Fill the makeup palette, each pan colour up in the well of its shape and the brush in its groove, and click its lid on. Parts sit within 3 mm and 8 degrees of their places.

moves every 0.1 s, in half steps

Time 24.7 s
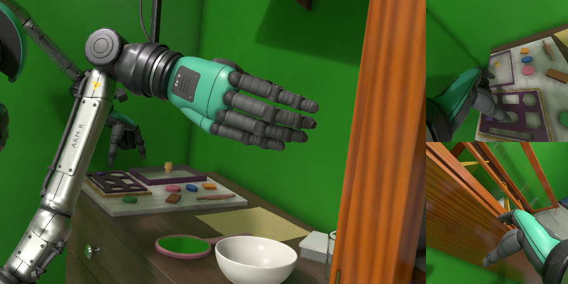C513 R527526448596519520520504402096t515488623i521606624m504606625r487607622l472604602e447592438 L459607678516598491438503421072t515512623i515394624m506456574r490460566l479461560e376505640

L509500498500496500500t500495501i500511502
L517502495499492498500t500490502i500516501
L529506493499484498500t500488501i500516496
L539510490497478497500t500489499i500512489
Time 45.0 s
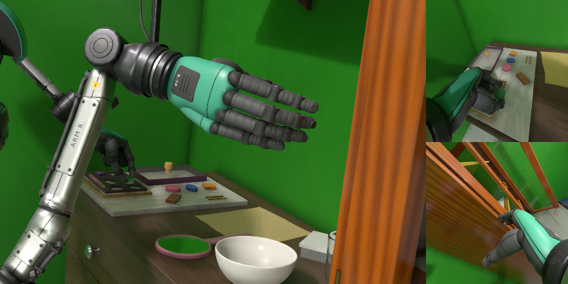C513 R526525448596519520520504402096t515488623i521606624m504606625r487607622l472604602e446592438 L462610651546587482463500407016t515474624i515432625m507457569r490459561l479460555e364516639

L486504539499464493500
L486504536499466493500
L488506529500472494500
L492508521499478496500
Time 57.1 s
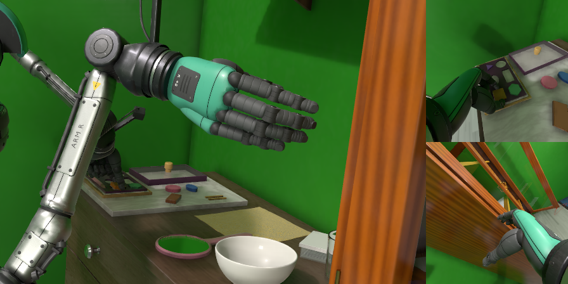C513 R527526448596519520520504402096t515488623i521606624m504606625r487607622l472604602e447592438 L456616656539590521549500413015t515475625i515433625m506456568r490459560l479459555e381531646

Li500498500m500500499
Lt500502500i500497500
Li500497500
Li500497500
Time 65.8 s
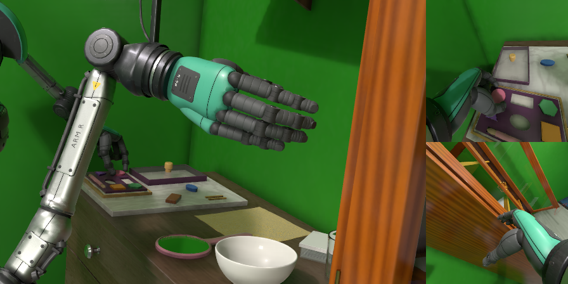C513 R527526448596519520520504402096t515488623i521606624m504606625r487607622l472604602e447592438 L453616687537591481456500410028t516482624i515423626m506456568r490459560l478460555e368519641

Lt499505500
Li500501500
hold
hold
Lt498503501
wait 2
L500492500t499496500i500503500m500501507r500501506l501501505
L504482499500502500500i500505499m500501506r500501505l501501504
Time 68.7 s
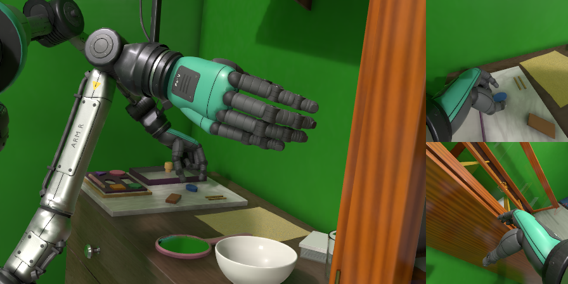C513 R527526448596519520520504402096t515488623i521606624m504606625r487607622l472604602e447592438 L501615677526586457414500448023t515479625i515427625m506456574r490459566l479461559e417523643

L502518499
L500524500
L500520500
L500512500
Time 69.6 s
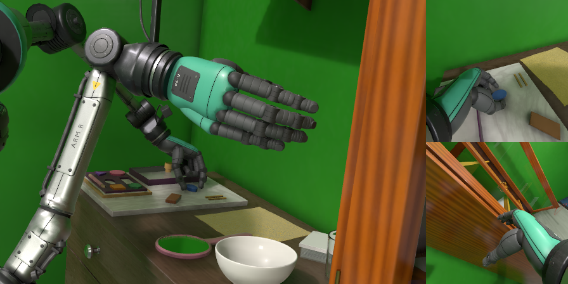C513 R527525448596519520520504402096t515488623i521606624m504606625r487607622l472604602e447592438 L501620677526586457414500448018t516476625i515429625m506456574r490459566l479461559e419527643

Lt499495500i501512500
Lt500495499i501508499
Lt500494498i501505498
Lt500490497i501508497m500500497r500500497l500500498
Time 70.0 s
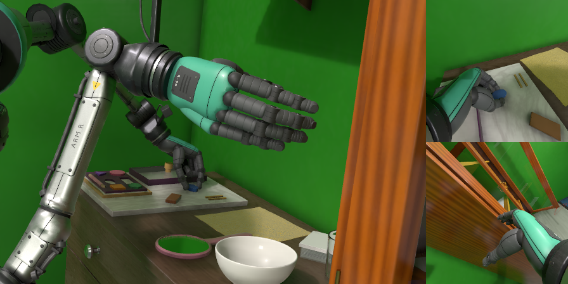C513 R527526448596519520520504402096t515488623i521606624m504606625r487607622l472604602e446592438 L501620677526586457414500448012t516472625i515435626m506456574r490459566l478461559e419527643

Ll501500497
Lm500500497r500500497
Lm500500497r500500497l501499498
Lm500500497l500500498
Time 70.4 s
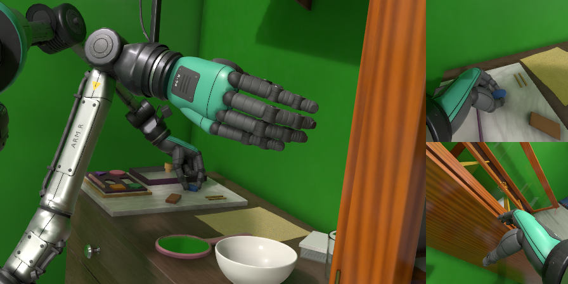C513 R526526448596519520520504402096t515488623i521606624m504606625r487607622l472604602e447592438 L501620677526586457414500448011t516471624i515435625m507456570r490459561l479460556e419527643

Lm500500497r500500497l500500498
hold
L500500500m500500497r500499498l500499498
L500490500
L496478501t500492499i501507499m500500498
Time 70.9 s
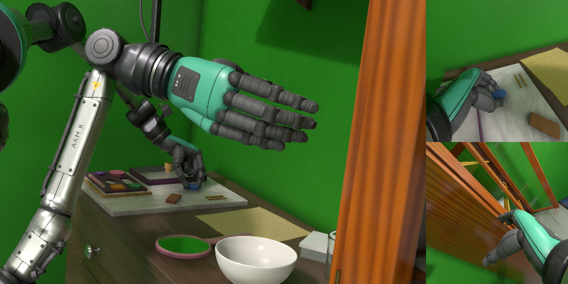C513 R527526448596519520520504402096t515488623i521606624m504606625r487607622l472604602e447592438 L501618677526587457414500448011t515471624i515434625m507456566r490459559l478459553e419527643

Re501500502 L477462499501502502500t500495499i500505499e466468506
L458454497504502502500t500494499m500500501r500500501l500500501
L434464494505502503500i501506499m500500502
L417480493505502503500
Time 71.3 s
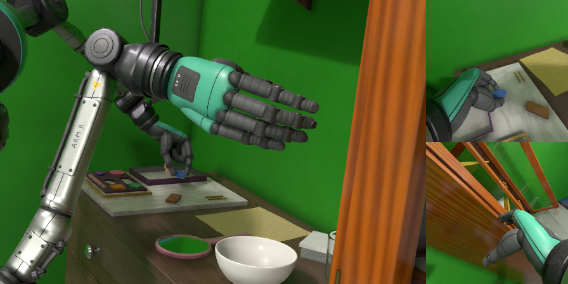C513 R527525448596519520520504402096t515488623i521606624m504606625r487607622l472604602e447592438 L490611677524588460414500449011t515470625i515434626m507456567r490459559l478459554e408518645

L408492493504502505500
L407498491504504505500t501493498i501508498
L407498491504504505500t501492498
L406500492504502505500i501509498m500500499r499499499l501500499
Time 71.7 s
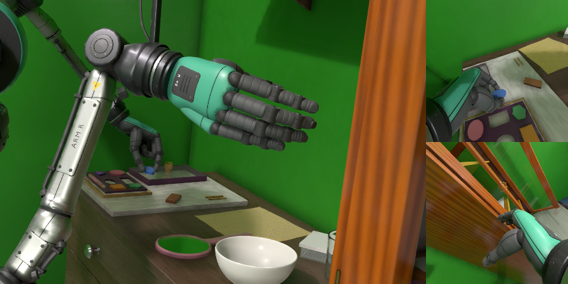C513 R527526448596519520520504402096t515488623i521606624m504606625r487607622l472604602e447592438 L470610676522590463413501450011t515470625i515434626m507456567r490459559l478459554e394511644

L405500495504502505500m500500498
L410502494504502505500r500499498
L421504495505502503500l500500499
L434506497504502505500
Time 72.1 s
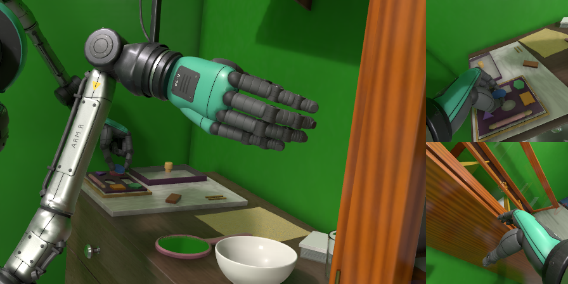C513 R527525448596519520520504402096t515488623i521606624m504606625r487607622l472604602e447592438 L454611675520592466413501451011t515470625i515434626m507456565r490458558l479459553e384505641

L455508497503502503500
L475506498t501493498i501507498
L489504499t501495499i501506499m500500501r500500501l500500501
Lr500501502
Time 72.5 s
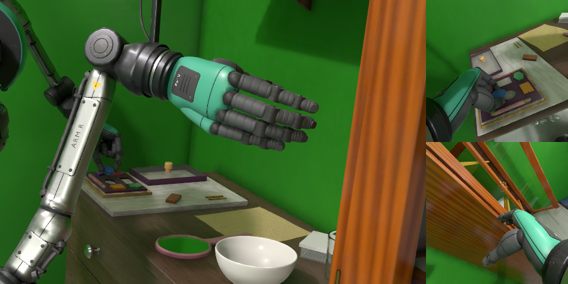C513 R527526448596519520520504402096t515488623i521606624m504606625r487607622l472604602e447592438 L447612674519593467413500451011t516471625i515434626m507456565r490458558l478459553e382504640

Lt500494499m499500502l501500502
hold
hold
hold
hold
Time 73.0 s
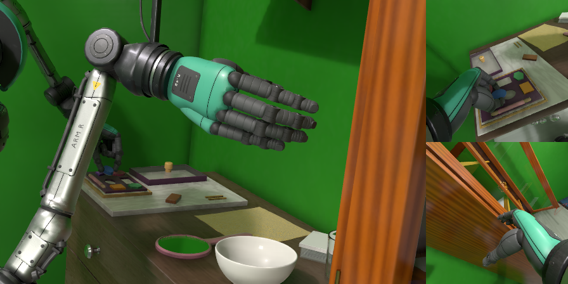C513 R527525448596519520520504402096t515488623i521606624m504606625r487607622l472604602e447592438 L447612674518593467413500452011t515471625i515434626m506456567r490459560l479459554e382504641

L503500495
L505502488
L508506479
L512510474502498499500
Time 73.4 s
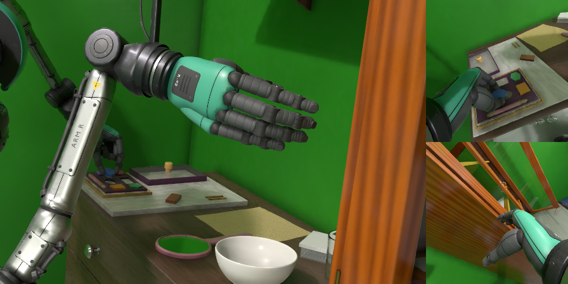C513 R527526448596519520520504402096t515488623i521606624m504606625r487607622l472604602e447592438 L449613671518593467413500451011t515471625i515434626m506456567r490459560l479459554e382504640

L508514479
L505514488
L503512495
L500510497
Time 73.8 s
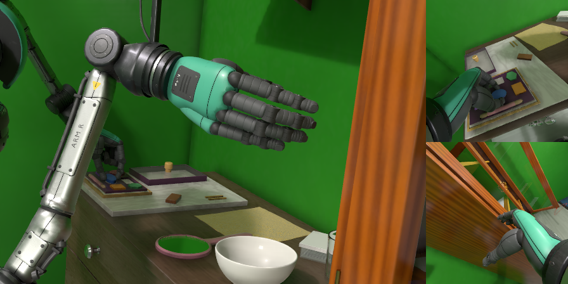C513 R527525448596519520520504402096t515488623i521606624m504606625r487607622l472604602e447592438 L450616669519593468413501451011t515471625i515434626m506456567r490459560l479459554e380506641

L500506497
L502504496499500498500
L500504497495500497500
L498506501490500495500t501496499i500505499m500500501r500500501
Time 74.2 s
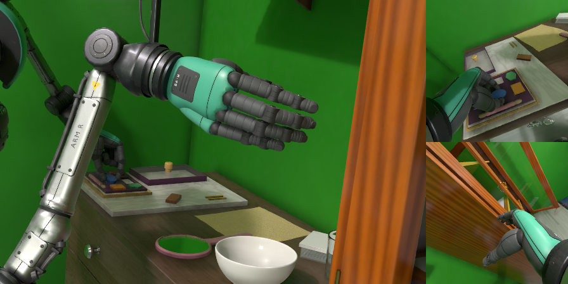C513 R526525448596519520520504402096t515488623i521606624m504606625r487607622l472604602e447592438 L450616669521592466413501451011t515470625i515434626m506456567r490459560l479459554e380507641

Lt501499500i500502500r500500501
Lt500501500i500499500m500500499r500500499
Lt500502500m500500499r500500499
Lt500503500i500498500
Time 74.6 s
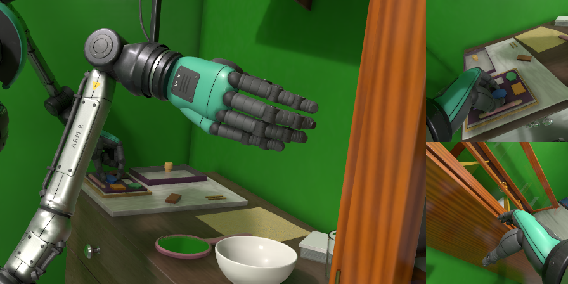C513 R526526448596519520520504402096t515488623i521606624m504606625r487607622l472604602e447592438 L450616669521591464413501451012t515471624i515432626m506456567r490459560l479459554e381508642

Lt500504500i500497500
Lt500507500i500495499m500500502r500500501l500500501
Lt500507500m500499503r500501503l500501502
Lt499507500m500499504r500502503
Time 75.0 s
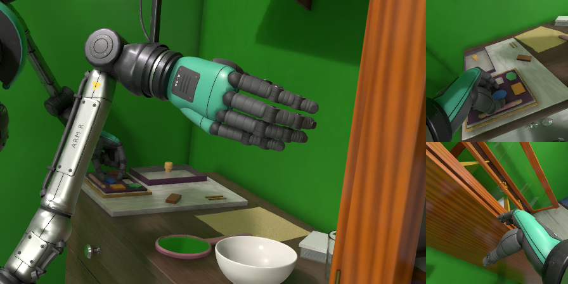C513 R527526448596519520520504402096t515488623i521606624m504606625r487607622l472604602e447592438 L450616669522591464413501451018t516474624i515428625m506456569r490459562l479460556e381508642

Lt498506501i499500500m500501505r500501503l500500502
Lt498504501m500501505r500500504l500501503
Lt499498500i500503500
Lt500493499i501507499m500500498r500499499l500500499
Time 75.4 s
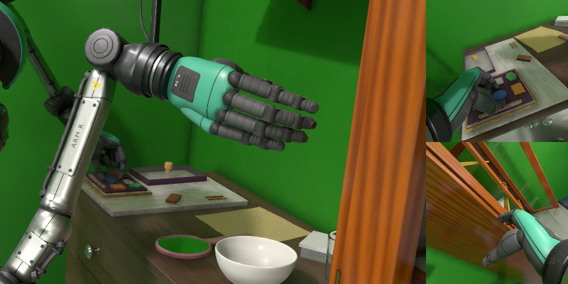C513 R527526448596519520520504402096t515488623i521606624m504606625r487607622l472604602e447592438 L450616669521591464413501451017t516475624i515429625m506457574r491460566l479461559e381508642

Li501507499r500500497l501500497
Lm500500497
Lt498505501i499497501m500500502r499500502l500500502
Lt497508501i499496501l500500502
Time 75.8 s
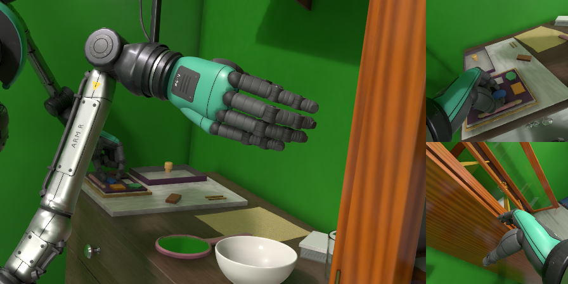C513 R527526448596519520520504402096t515488623i521606624m504606625r487607622l472604602e447592438 L450617669521591464413501451012t517471624i516433625m506457572r490460564l479461558e381508642

L500500500t497509501i499495501r500500502
L500492500m500499502r500500501l500500502
L504482499500504500500t498506501
L522474492500512500500t500501500i500501499l500500501
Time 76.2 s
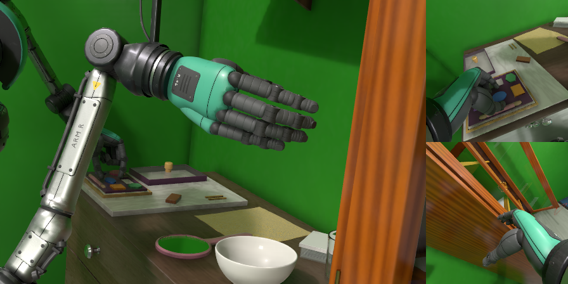C513 R527525449596519520520503402096t515488623i521606624m504606625r487607622l472604602e447592438 L451614668521591463412501453023t514480625i515429626m506456574r490460566l479461560e381507641

L539474484500522500500t501500500i500498500
L557484480500530500500i500498500
L570492476500534500500
L574498472500534500500
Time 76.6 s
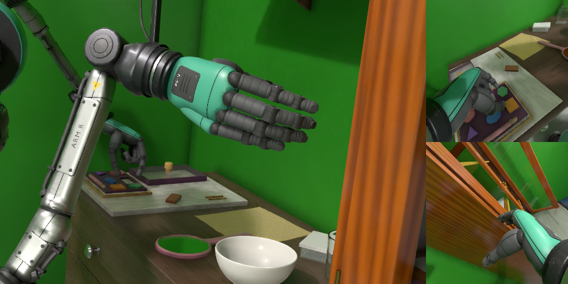C513 R527526448596519520520504402096t515488623i521606624m504606625r487607622l472604602e447592438 L463611663512591460403501474023t515479625i515427626m506456574r490460566l479461560e388507643

L574498472500536500500
L574500472500536500500
L574500472500534500500e556536509
L573502474502534499500
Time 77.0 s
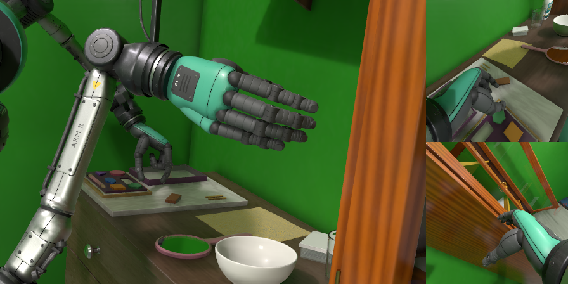C513 R526525448596519520520503402096t515488623i521606624m504606625r487607622l472604602e447592438 L479611657500591458400500501023t515479625i515427626m506456574r490460566l479461560e399515645

L568504475502532499500
L557508480502526499500
L545508485502520499500
L529508488502514499500
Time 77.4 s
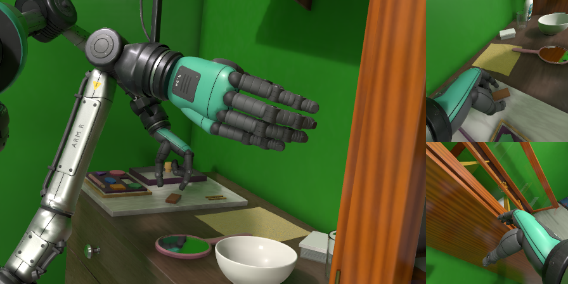C513 R527526448596519520520504402096t515488623i521606624m504606625r487607622l472604602e447592438 L490613653492591460402500519023t515479625i515427626m506456574r490460566l479461560e413520644

L515508492500508500500
L506506498499504498500
L502502499
hold
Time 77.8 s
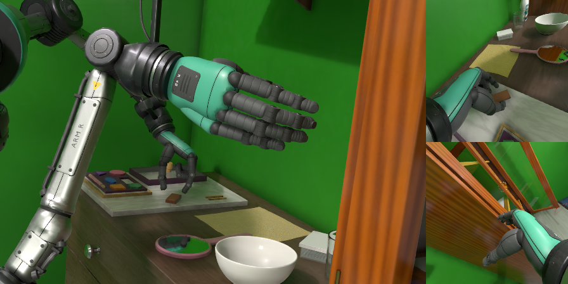C513 R527525448596519520520504402096t515488623i521606624m504606625r487607622l472604602e447592438 L491614652491591460403500522023t515479625i515427626m506456574r490460566l479461560e416522643

hold
hold
L500506500
L500512500
L500518500501500502500
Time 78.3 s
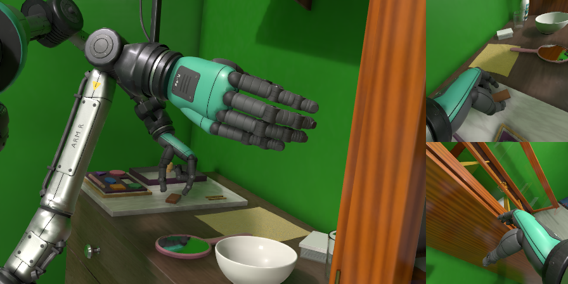C513 R527526448596519520520504402096t515488623i521606624m504606625r487607622l472604602e446592438 L491616652491591460402500522023t515479625i515427626m506456574r490460566l479461560e417523643

L499522498
L499520498
L498512501
hold
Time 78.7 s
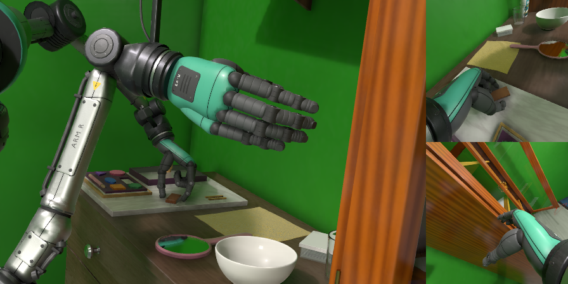C513 R527526448596519520520504402096t515488623i521606624m504606625r487607622l472604602e447592438 L491620652491591460403500522023t516479625i515427626m506456574r490460566l479461560e418525643

L500502500
Lt500496500i500503500
Lt500491500i500509500
Lt499487500i500513500
Lt499494499i500505499m500500499l500500499
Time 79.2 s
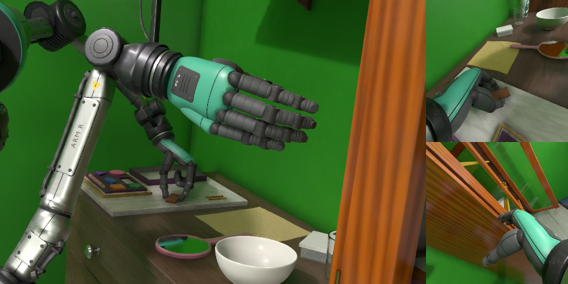C513 R527526448596519520520504402096t515488623i521606624m504606625r487607622l472604602e446592438 L491619652491591460402500522012t516472625i515434626m506456574r490460566l479461560e418525643

Lt500492498i501508498m500500497r500500497l501500497
hold
Lt500491498i501509498m500500497r500500497l501499497
Lm500500497r500500497l500500498
Lm500500497l500500498
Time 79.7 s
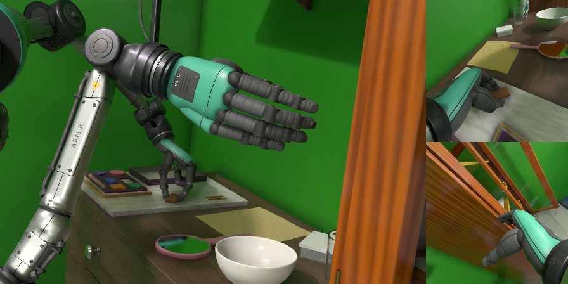C513 R526526448596519520520504402096t515488623i521606624m504606625r487607622l472604602e446592438 L491620652491591460402500522012t516472625i515435626m506456571r490460563l479460556e418525643

L500500500i501508498m500500497r500500497l500500498
L498492501
L497480503500498500500t500493498i501507498m500500497r500499498l500499498
L489464509499488498500t500495499i500505499l500499499
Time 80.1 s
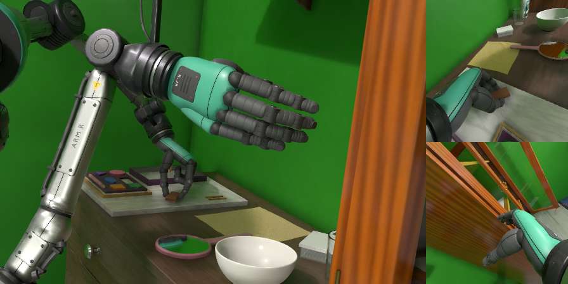C513 R527526448596519520520504402096t515488623i521606624m504606625r487607622l472604602e447592438 L491618652491591460402500521012t515472625i515435626m507456567r490460559l478460554e417524643

L478456517497478500500m500500499r500498500l500499500
L458464531494472500500m500500501r500499501l501500501
L442478546493468501500m500500502
L436492551493466501500
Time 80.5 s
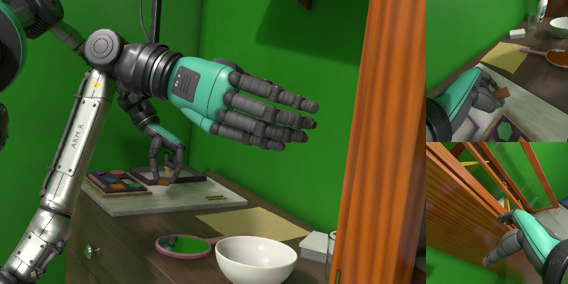C513 R527526448596519520520504402096t515488623i521606624m504606625r487607622l472604602e446592438 L483610659500590456400500501012t515472625i515435626m507456567r490458560l479459554e403519646

L436496551493464501500t501493498i501507498
L433500551494464500500m500500499
L433500551494466500500t501492498i501508498r500500499l500500499
L434502550494468500500m500500498
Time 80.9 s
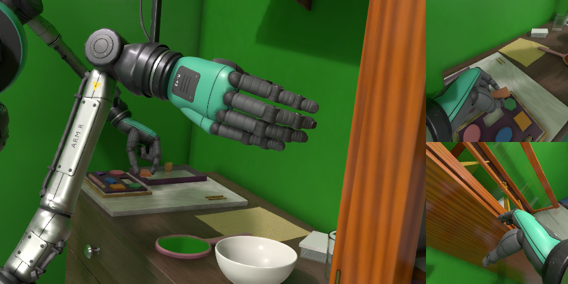C513 R527526448596519520520504402096t515488623i521606624m504606625r487607622l472604602e446592438 L471610669511588454403501478011t516472624i515435625m507456567r490458560l479460554e393516645

L439504548494470500500r500499498
L448506541496474498500l500499499
L458508531497478500500t500494499i501506499
L475508520498486501500t500495499i501505499m500500501r500500501l500500501
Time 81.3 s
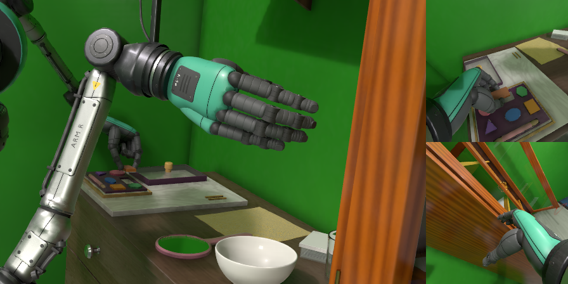C513 R527525448596519520520504402096t515488623i521606624m504606625r487607622l472604602e446592438 L458611679523586454410500456012t515471624i515435626m507456565r490458558l478459552e388514645

L486506512500492500500r500501502
Lm500500502
L497502500l501501501
hold
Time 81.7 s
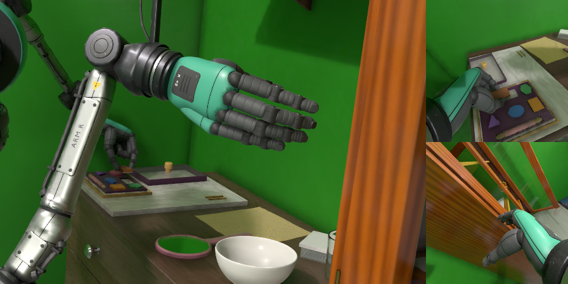C513 R527526448596519520520504402096t515488623i521606624m504606625r487607622l472604602e446592438 L457612681525586455412500452012t515472624i515434626m507456567r490459560l479459554e388514645

hold
hold
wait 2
L503500495
L508502488500498500500
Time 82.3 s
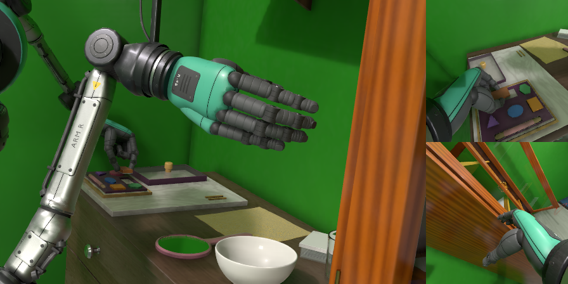C513 R527525448596519520520504402096t515488623i521606624m504606625r487607622l472604602e447592438 L457613680524586455412500452012t515472624i515434626m507456567r490459560l479460554e388514645

L513504478
L515508471499498498500
L511512477
L507514486
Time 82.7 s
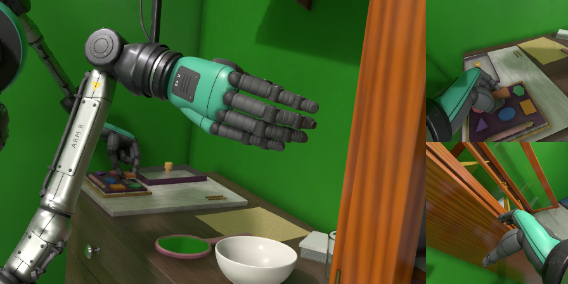C513 R527526448596519520520504402096t515488623i521606624m504606625r487607622l472604602e446592438 L459614675526586455413500451012t515472624i515434626m507456567r490459560l479460554e387514645

L505514493
L502510499
L497506503
L495502504501500502500
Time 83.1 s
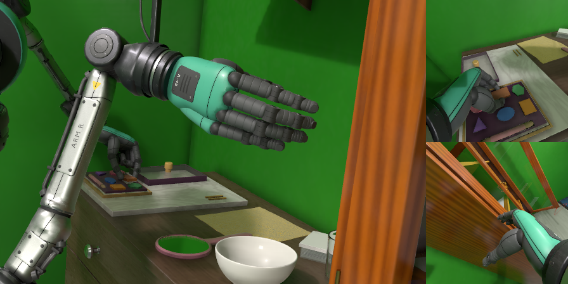C513 R527526448596519520520504402096t515488623i521606624m504606625r487607622l472604602e446592438 L460616675526585455413500451012t516472624i515434626m507456567r490459560l479460554e387516645

L497502503504500505500
L500502500507500505500t500496499i500504499
L499502498505500503500t500499500i500501500
L500502500t500501500i500499500
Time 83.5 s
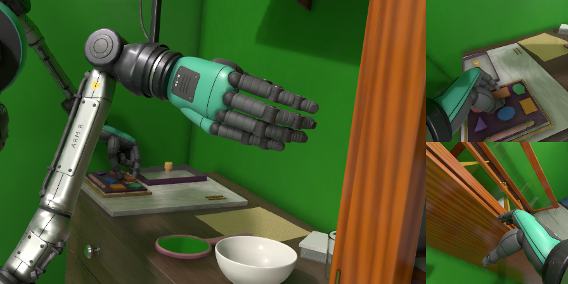C513 R527526448596519520520504402096t515488623i521606624m504606625r487607622l472604602e446592438 L460616675524588458413500451012t516472625i515434626m507456567r490459560l479460554e387514645

Li500498500
Lt500502500i500498500
Lt500503500i500497500
Lt500504500i500496500
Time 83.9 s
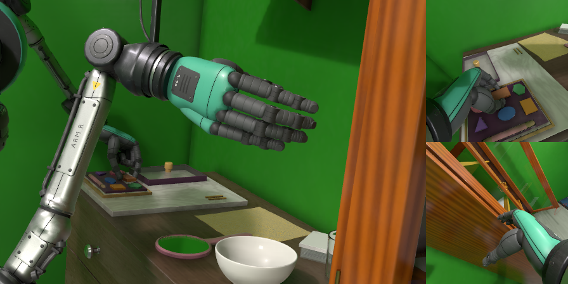C513 R527526448596519520520504402096t515488623i521606624m504606625r487607622l472604602e446592438 L460616675524588458413500451015t517474624i516433625m507456567r490459560l479460554e387514645

Li500496500
Lt499504500
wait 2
Lt499503500
Lt498503500
hold
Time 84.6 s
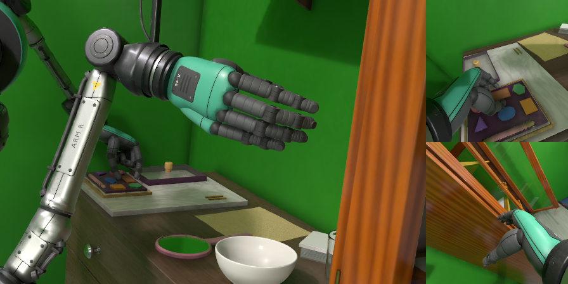C513 R527526448596519520520504402096t515488623i521606624m504606625r487607622l472604602e446592438 L460617675523588458413500451020t517477624i516429625m507456567r490459560l479460554e387514645

Lt498502501
L499498498
L499490498
L501476502500498500500
L512456514499490498500t500498500m500500502r500500502l500500502
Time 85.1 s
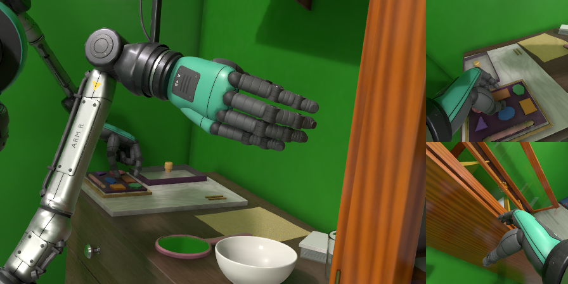C513 R527526449596519520520503402096t515488623i521606624m504606625r487607622l472604602e447592438 L460614675524588458413500451022t515479625i516429625m507456567r490459560l479460554e387512644

L525444529497484497500t500499500i499499500m500501504r500502503l500501503
L544458550495478497500m500501505r500502503l500501504
L561480569495476497500m499500504r500501503
L567496577496476495500
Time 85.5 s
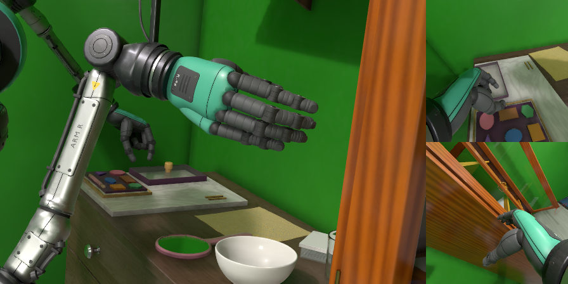C513 R526525448596519520520504402096t515488623i521606624m504606625r487607622l472604602e446592438 L469606685531586459421500438020t515478625i515428625m507457573r490461564l479461558e392511644

L566502575497476497500r500500502l500500501
L554504564497478497500i500501500m500500501r500499502
L542506551499480496500
L528508534500486497500
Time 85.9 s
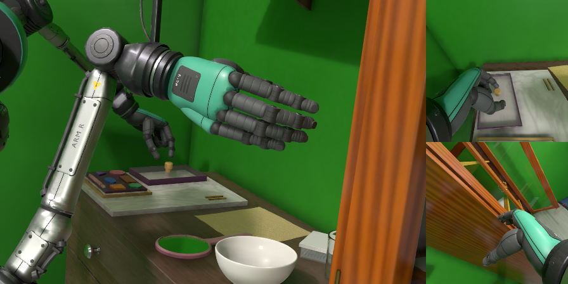C513 R527526449596519520520504402096t515488623i521606624m504606625r487607622l472604602e447592438 L480606698538584462430499428021t515478625i515428626m506457573r491460566l479461559e400522646

L514508519502492499500
L506506510
hold
hold
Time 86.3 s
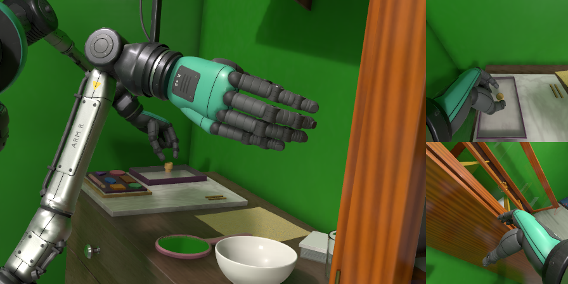C513 R527525448596519520520504402096t515488623i521606624m504606625r487607622l472604602e447592438 L484608701541584464434500425020t515478625i515428626m506457574r491460566l479461559e402524647

hold
L499506498
L500514500
L500520500
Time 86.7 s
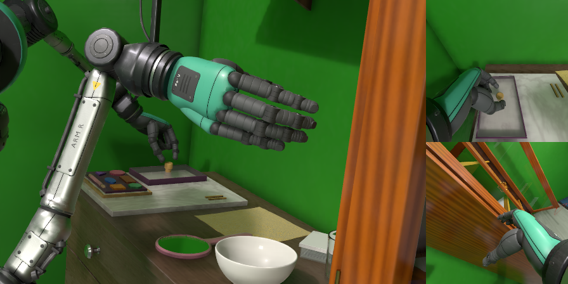C513 R527526448596519520520504402096t515488623i521606624m504606625r487607622l472604602e446592438 L484609701541584464434500425020t515478625i515428626m506457574r491460566l479461559e402525647

L500524500
L500520500
L500514500
hold
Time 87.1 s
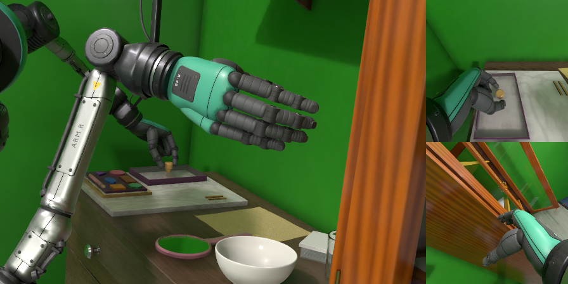C513 R527526448596519520520504402096t515488623i521606624m504606625r487607622l472604602e447592438 L484614701541584464434500425020t515478625i515428626m506457574r491460566l479461559e403528647

L500502500
hold
Lt500493500i500506500
Lt500487500i501512500
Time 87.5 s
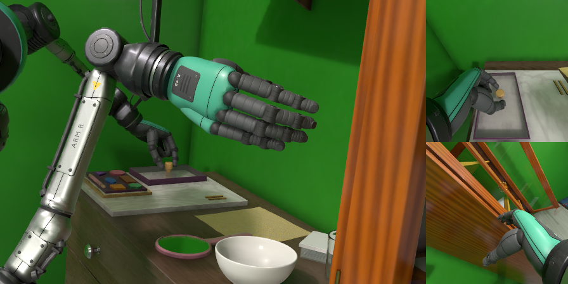C513 R527525448596519520520504402096t515488623i521606624m504606625r487607622l472604602e447592438 L484614701541584464434500425018t515476625i515430626m506457574r491460566l479461559e404529647

Li501513500
Lt500494498i500506498r500500499
Lt501492497i501508497m500500498r500500497l500499498
Lt501487495i502512495m500500497l501500497
